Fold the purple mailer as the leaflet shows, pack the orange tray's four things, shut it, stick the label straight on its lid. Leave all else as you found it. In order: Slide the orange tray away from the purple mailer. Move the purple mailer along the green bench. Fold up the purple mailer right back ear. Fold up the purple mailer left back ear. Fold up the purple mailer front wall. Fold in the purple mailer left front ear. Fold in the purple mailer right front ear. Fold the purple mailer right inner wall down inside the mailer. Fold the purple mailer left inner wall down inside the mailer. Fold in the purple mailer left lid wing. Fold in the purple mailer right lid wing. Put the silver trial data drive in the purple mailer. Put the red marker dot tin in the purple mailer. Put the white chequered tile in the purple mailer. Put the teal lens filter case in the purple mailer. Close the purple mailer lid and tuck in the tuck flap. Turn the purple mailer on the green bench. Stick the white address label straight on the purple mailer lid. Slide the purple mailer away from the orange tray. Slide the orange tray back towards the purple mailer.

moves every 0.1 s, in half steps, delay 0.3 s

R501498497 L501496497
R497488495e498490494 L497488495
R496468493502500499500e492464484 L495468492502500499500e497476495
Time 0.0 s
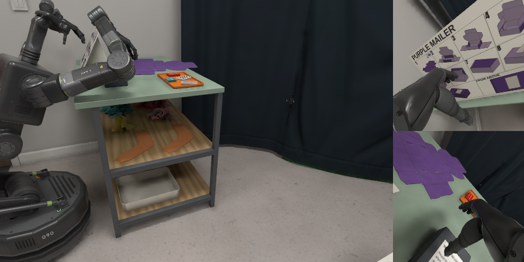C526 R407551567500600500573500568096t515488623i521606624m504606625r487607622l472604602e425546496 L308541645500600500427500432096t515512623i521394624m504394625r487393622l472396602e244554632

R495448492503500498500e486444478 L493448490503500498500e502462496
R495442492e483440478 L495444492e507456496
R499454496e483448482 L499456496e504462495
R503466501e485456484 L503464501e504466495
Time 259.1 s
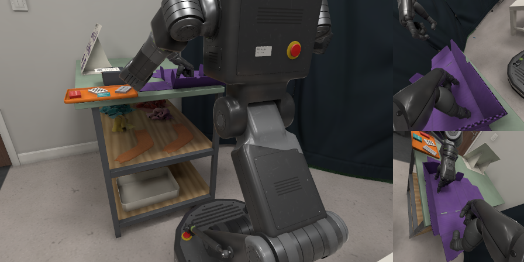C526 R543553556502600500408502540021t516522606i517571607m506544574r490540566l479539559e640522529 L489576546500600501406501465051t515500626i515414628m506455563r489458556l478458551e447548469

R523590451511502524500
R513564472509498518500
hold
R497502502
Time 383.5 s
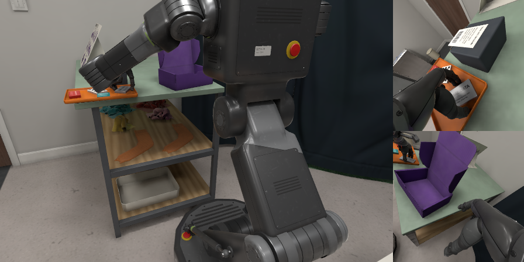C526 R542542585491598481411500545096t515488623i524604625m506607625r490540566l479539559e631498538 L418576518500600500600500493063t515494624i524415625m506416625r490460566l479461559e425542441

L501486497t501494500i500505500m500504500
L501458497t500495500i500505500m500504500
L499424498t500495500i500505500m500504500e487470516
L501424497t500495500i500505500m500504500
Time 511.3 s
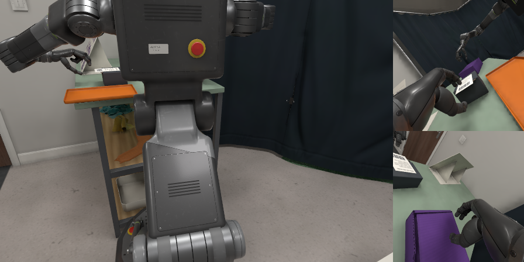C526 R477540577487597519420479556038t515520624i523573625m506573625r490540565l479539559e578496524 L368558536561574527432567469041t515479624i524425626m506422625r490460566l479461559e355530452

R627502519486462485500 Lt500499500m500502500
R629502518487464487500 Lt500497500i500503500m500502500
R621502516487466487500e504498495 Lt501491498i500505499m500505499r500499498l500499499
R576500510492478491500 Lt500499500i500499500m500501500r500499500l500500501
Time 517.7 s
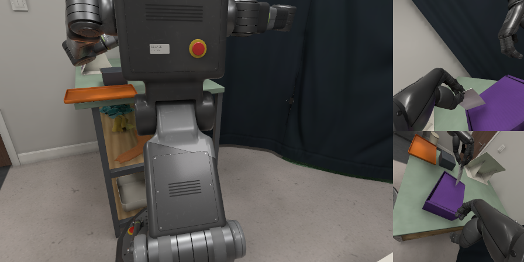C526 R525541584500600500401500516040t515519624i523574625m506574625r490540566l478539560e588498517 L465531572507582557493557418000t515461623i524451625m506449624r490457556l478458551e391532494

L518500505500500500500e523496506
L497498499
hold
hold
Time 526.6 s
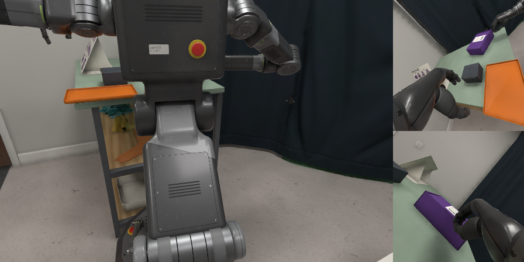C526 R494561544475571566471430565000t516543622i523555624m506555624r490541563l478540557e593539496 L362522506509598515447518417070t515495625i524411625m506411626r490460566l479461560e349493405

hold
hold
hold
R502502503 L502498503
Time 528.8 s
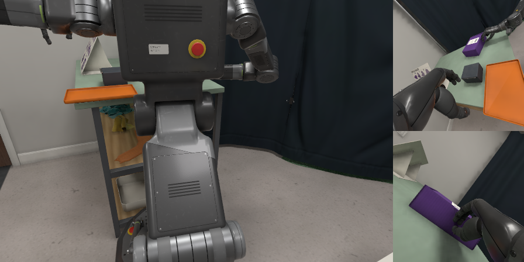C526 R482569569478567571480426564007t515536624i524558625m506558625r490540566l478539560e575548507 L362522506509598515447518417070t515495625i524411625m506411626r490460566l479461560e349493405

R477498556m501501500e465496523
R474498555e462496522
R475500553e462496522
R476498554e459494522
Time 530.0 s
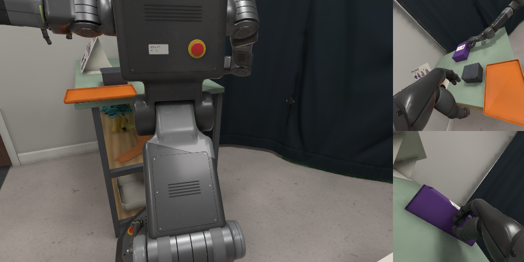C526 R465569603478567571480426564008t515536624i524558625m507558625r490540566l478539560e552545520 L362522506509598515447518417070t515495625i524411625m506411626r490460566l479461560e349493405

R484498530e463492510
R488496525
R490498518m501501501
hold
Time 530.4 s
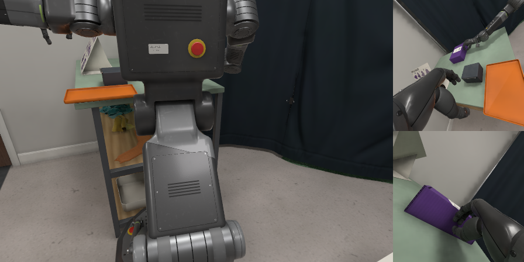C526 R459569613478567571480426564008t515536624i524558625m506558625r490540566l478539560e542542522 L362522506509598515447518417070t515495625i524411625m506411626r490460566l479461560e349493405

hold
R502498499
hold
hold
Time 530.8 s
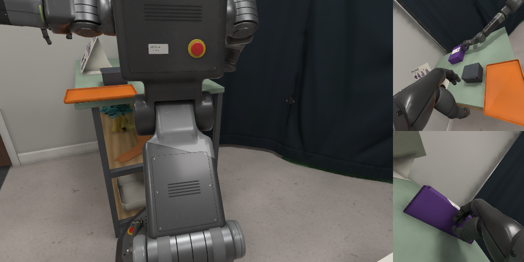C526 R457569617478567571480426564008t515536624i524558625m506559626r490540566l478539560e537541523 L362522506509598515447518417070t515495625i524411625m506411626r490460566l479461560e349493405

hold
Rm500500499
R501496497
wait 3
R514476455t500494500i500506500m500506500
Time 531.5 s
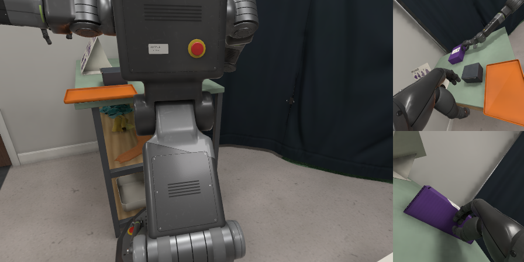C526 R456568617478567571480426564008t515536624i524558625m507559625r490540566l478539560e537541523 L362522506509598515447518417070t515495625i524411625m506411626r490460566l479461560e349493405

R522456409498498501500t500492500i500508500m500508500e576504491
R512454387493494497500e572496493
R494462385488488493500e549488499
R477468386485486491500e528488503
R470470386485486491500e512488504 L500498500
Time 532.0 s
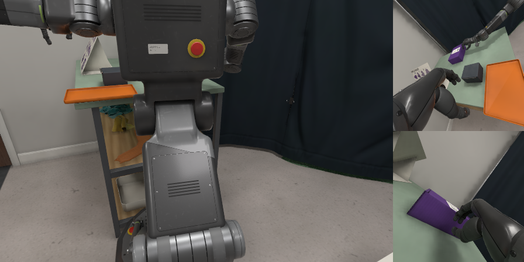C526 R458564608478567571480426564017t515531624i524563625m507563625r490540566l478539560e545542522 L362522506510598515447518417070t515495625i524411625m506411626r490460566l479461560e349493405

R467474385485484491500e502490506
R467472385485484491500e493490507
R469472384485484491500e481492508
R467470385486486493500e471494510
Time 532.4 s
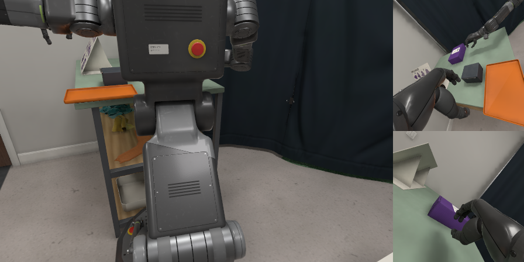C526 R455557583475574562470433568024t515528624i524566625m507567625r490540566l478539560e553540522 L362522506510598515447518417070t515495625i524411625m506411626r490460566l479461560e349493405

R466474383483484492500e459496510
R464478387483484492500e449498510
R457486387485484491500e434502505
R451504393485486491500e425510499
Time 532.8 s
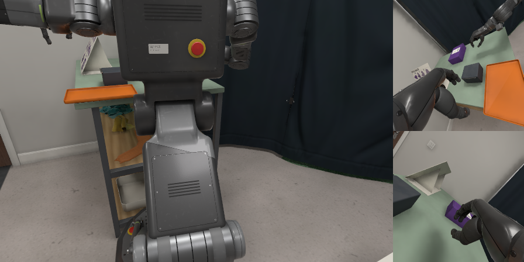C526 R448551559474582551459442571024t515528624i524566625m507567625r490540566l478539560e550538524 L362522506509598515447518417070t515495625i524411625m506411626r490460566l479461560e349493405

R441528407485486491500e421518489
R431550421486486493500e423526481
R427564433489490495500e426532472
R434566443e433534467
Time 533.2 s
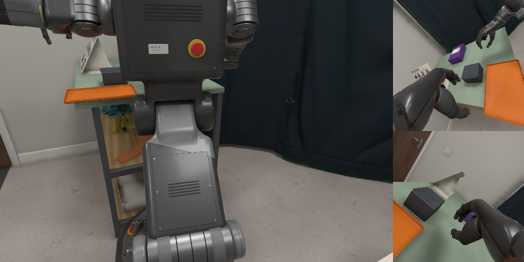C526 R439550535474589538448454571024t515528624i524566625m507567625r490540566l478539560e537539525 L362522506509598515447518417070t515495625i524411625m506411626r490460566l479461560e349493405

R458542465
R487516487
hold
hold
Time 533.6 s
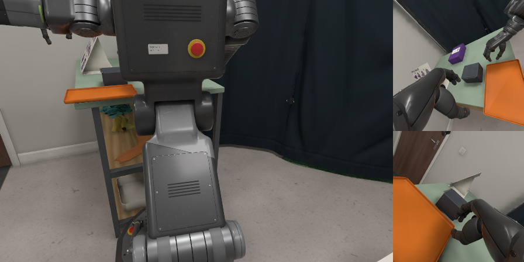C526 R424562519475592530441461571024t515528624i524566625m507567625r490540566l478539560e522545519 L362522506509598515447518417070t515495625i524411625m506411626r490460566l479461560e349493405

hold
hold
R503522501500508500500
R507546500500516500500
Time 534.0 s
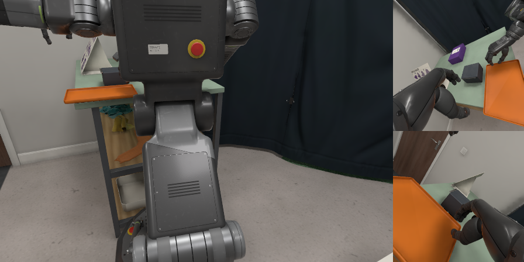C526 R422565518475592530441461571024t515528624i524566625m507567625r490540566l478539560e520547518 L362522506509598515447518417070t515495625i524411625m506411626r490460566l479461560e349493405

R510546501500514500500
R509528503
R514514507
R523504509e520496508
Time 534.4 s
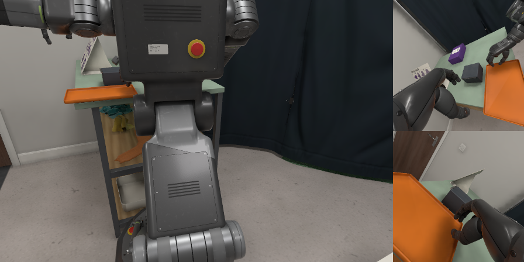C526 R422570518477592531445461574024t515528624i524566625m507567625r490540566l478539560e519550516 L362522506509598515447518417070t515495625i524411625m506411626r490460566l479461560e349493405

R534500516e532492512
R541498523t499499500e541492511
R556498530e558492512
R568498534e571490513
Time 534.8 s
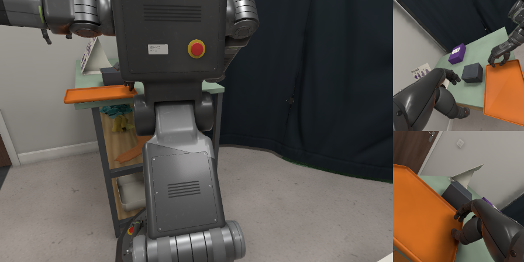C526 R425574519478592532447461575023t516528624i524566625m507567625r490540566l478539560e523551515 L362522506509598515447518417070t515495625i524411625m506411626r490460566l479461560e349493405

R575500537t499499500e580486512
R574500535e581484507
R575498537t499498501e582480504
R575498537e584478500
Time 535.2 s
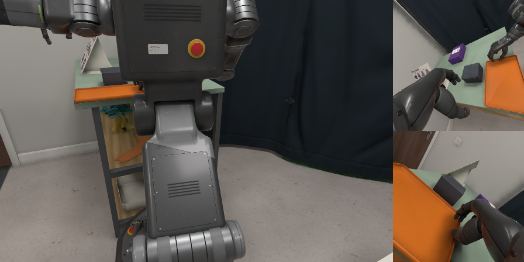C526 R436574525478592532447461575024t515528624i524566625m507567625r490540566l478539560e535549518 L362522506509598515447518417070t515495625i524411625m506411626r490460566l479461560e349493405

R575500537e583474496
R575500537e583472491
R575500537e582470487
R575500537e579468482
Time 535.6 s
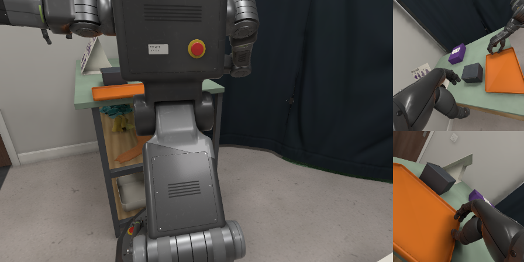C526 R452573533478592532447461575024t515527625i524566625m507567625r490540566l478539560e553545519 L362522506509598515447518417070t515495625i524411625m506411626r490460566l479461560e349493405

R575500537e577464478
R575500537t498498500e574462475
R575500537e570462471
R575500537e566462469
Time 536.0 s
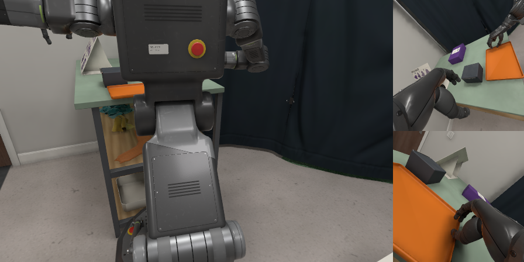C526 R469574541478592532447461575024t515528625i524566625m507567625r490540566l478539560e575537515 L362522506509598515447518417070t515495625i524411625m506411626r490460566l479461560e349493405

R573500538e562460467
R572500537e555462467
R561500531e543468471
R544500524
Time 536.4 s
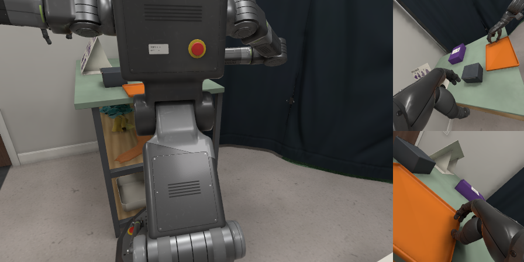C526 R483573548478592532447461575024t515527625i524566625m507567625r490540566l478539560e586530510 L362522506509598515447518417070t515495625i524411625m506411626r490460566l479461560e349493405

R527500516t500499500
R515496509
R500478500
R484456494
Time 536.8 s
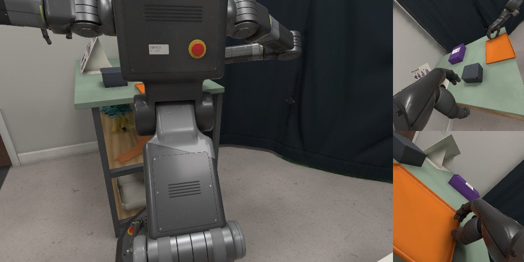C526 R496573554478592532447461575025t514527624i524566625m507567625r490540566l478539560e596524504 L362522506509598515447518417070t515495625i524411625m506411626r490460566l479461560e349493405

R451442487501502502500t500501500
R416442481501504502500
R394458477500504500500e405526574
R384476476502504499500e385532573
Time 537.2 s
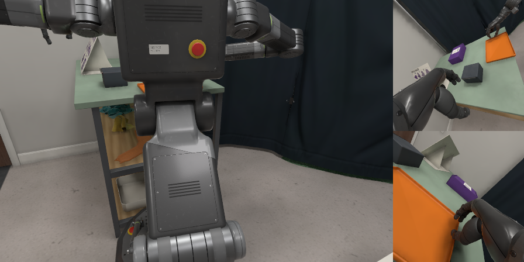C526 R496569555478592532447461575025t515526624i524566625m507567625r490540566l478539560e596522504 L362522506509598515447518417070t515495625i524411625m506411626r490460566l479461560e349493405

R384490476503506501500e373538562
R383496474e367540549
R383498474503504501500e364534537
R385502475503504501500e365528524
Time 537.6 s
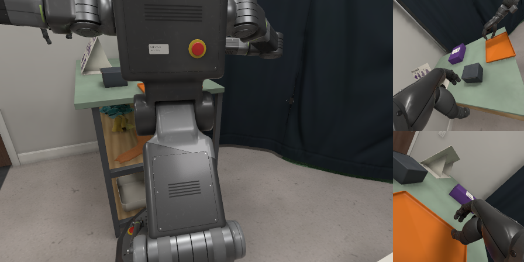C526 R475560550478592533450460577024t515527624i524566625m507567625r490540566l478539560e578527518 L362522506509598515447518417070t515495625i524411625m506411626r490460566l479461560e349492405

R388514475502506503500e371530508
R399526478e387530495
R437520484501502502500e428518492
R480508494
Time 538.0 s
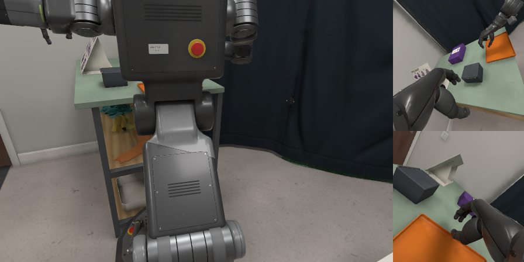C526 R449560545479591535452459578024t515527624i524566625m507567625r490540566l478539560e549534526 L362522506509598515447518417070t515495625i524411625m506411626r490460566l479461560e349493405

hold
hold
hold
R502498499
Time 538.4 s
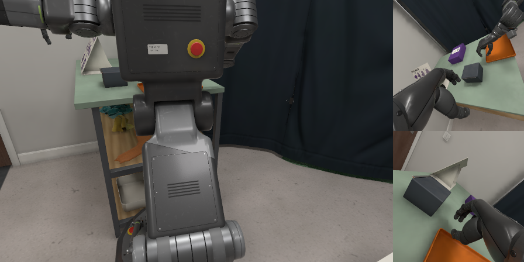C526 R435564542479591537455458578024t515527624i524566625m507567625r490540566l478539560e534538525 L362522506509598515447518417070t515495625i524411625m506411626r490460566l479461560e349493405

R495512496
R486536493
R482546495
R487540499
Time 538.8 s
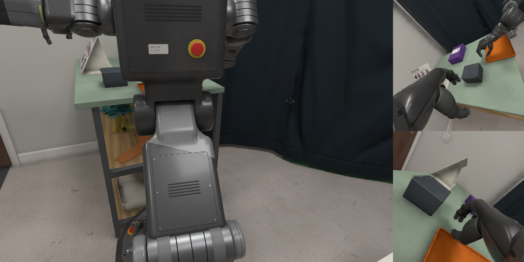C526 R435564542479591537455458578024t515527624i524566625m507567625r490540566l478539560e534538525 L362522506509598515447518417070t515495625i524411625m506411626r490460566l479461560e349493405

R486524504
R481510508
R481500515e478492503
R489498527503502501500t501499500e486490504
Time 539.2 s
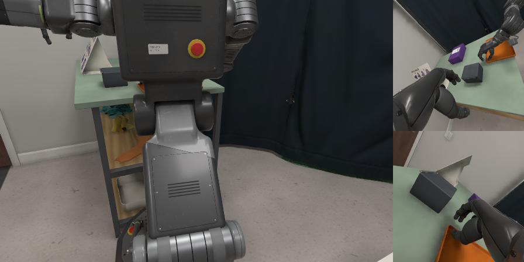C526 R432572541479591537454458578024t515527624i524566625m507567625r490540566l478539560e532542523 L362522506509598515447518417070t515495625i524411625m506411626r490460566l479461560e349493405

R496498538504504502500e493492504
R500498548504506502500e496492505
R502498558504506502500e498492504
R504498564505506504500e498492504
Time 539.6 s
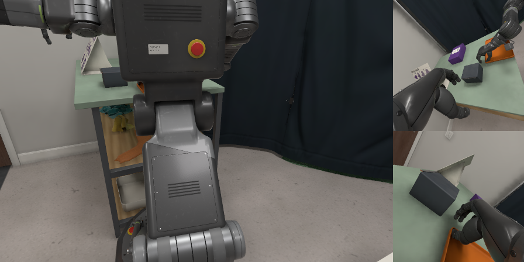C526 R428573544479590537455457578024t514528624i524566625m507567625r490540566l478539560e528542523 L362522506509598515447518417070t515495625i524411625m506411626r490460566l479461560e349493405

R510498566505508504500e501492504
R514498565507508503500e503492505
R516498564507506503500e505492504
R520498563507506503500e508494504
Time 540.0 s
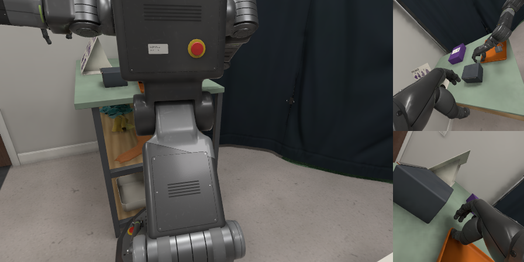C526 R428573556479589541459454579024t516527624i524566625m507567625r490540566l478539560e528540524 L362522506509598515447518417070t515495625i524411625m506411626r490460566l479461560e349493405

R525498563507508503500e511494505
R529498562505508504500e511494505
R531498558505506504500e512494504
R535498556507506503500t499499500
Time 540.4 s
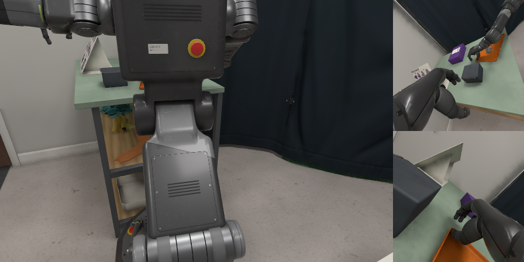C526 R432573572480586546465450579024t516528624i524566625m507567625r490540566l478539560e530538525 L362522506509598515447518417070t515495625i524411625m506411626r490460566l479461560e349493405

R539498556507508503500
R540498553507508503500
R543498551506508501500
R547498550506506501500t499499501e519494504
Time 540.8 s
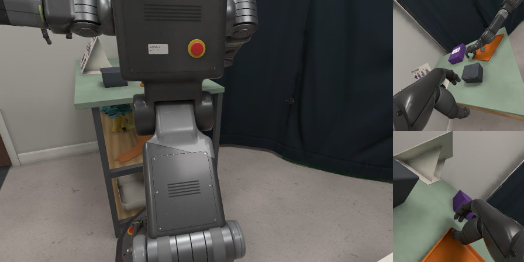C526 R437573583481584550469446579024t516527624i524566625m507567625r490540566l478539560e533537526 L362522506509598515447518417070t515495625i524411625m506411626r490460566l479461560e349493405

R546498544507506503500e519494504
R540500536506506501500
R532500527504504502500t499499500
R525498520503504501500
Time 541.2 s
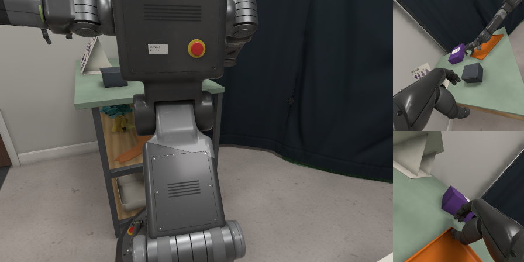C526 R446573595482582554474443578025t515527624i524566625m507567625r490540566l478539560e537536526 L362522506509598515447518417070t515495625i524411625m506411626r490460566l479461560e349493405

R517498511
R508498504
hold
hold
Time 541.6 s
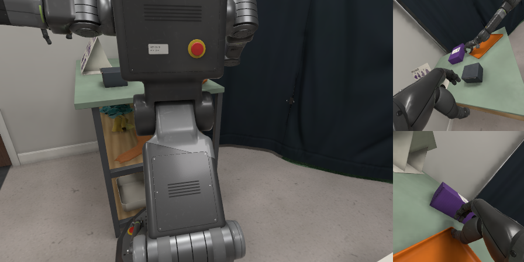C526 R453573601483580557478440577024t515528625i524566625m507567625r490540566l478539560e540536526 L362522506509598515447518417070t515495625i524411625m506411626r490460566l479461560e349493405

R509500503501500502500
R517500508501502502500
R530498516503504501500
R540498524503504501500
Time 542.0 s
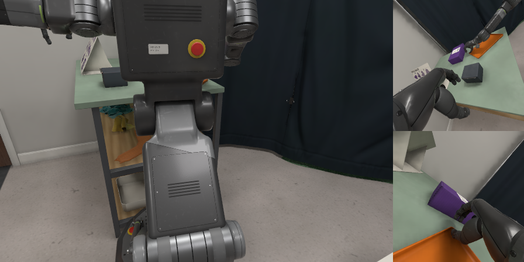C526 R454573602484580558478440577024t515527625i524566625m507567625r490540566l478539560e540536526 L362522506509598515447518417070t515495625i524411625m506411626r490460566l479461560e349493405

R549498530504504502500e524494501
R549498530504504502500e524492501
R551498531504504499500e523494499
R549498530503504501500e522498497
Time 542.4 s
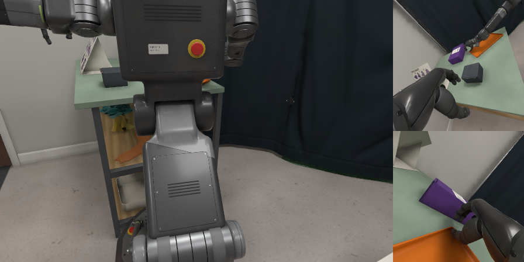C526 R460573606485579559480439576024t515527624i524566625m507567625r490540566l478539560e544536526 L362522506509598515447518417070t515495625i524411625m506411626r490460566l479461560e349493405

R552498528504504502500e522498497
R551498526504504502500t500499500e522498497
R553498525504504499500e521498496
R549500523504504499500e519498497
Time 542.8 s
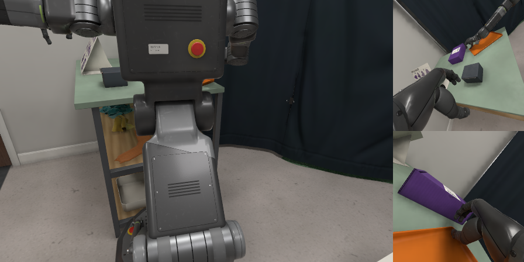C526 R472573614486577562483436575024t515527625i524566625m507567625r490540566l478539560e550535526 L362522506509598515447518417070t515495625i524411625m506411626r490460566l479461560e349493405

R546498520504504502500
R539498515503504501500
R531498511503504501500
R519496504
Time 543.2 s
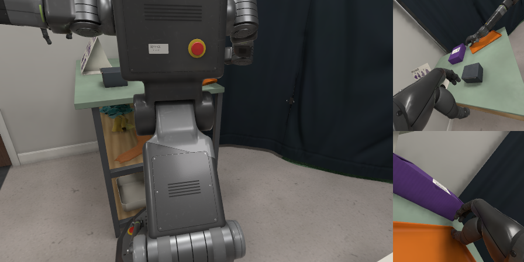C526 R482573619487575565486434574024t515527624i524566625m507567625r490540566l478539560e555534525 L362522506509598515447518417070t515495625i524411625m506411626r490460566l479461560e349493405

R507478493
R500458478500498500500
R504444445493490497500t500501500e554464498
R509444408485482495500e578450492
